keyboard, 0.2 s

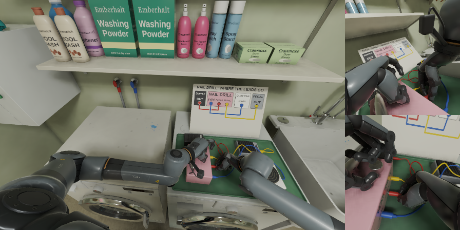R 219 605 302, -46 88 -9, 33 26 91, 0, tips 20 42 122, 25 59 123, 6 44 75, -13 41 67. L 169 532 341, 54 82 18, -44 46 -77, 15, tips 17 -24 106, 26 -68 109, 6 -44 75, -13 -41 66. Base. Camera 629, 0 66 75, 100 0 0

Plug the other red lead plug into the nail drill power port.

R> a3 thumb 0 -11 4 L> z8
